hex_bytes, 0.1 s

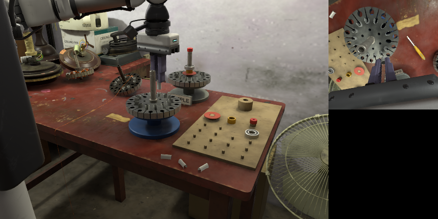R -18 224 727, 1 100 0, -79 1 61, 10. Base. Camera 354, 0 41 91, 100 1 0

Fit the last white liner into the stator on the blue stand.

88783681180C8088F5EC8800800800
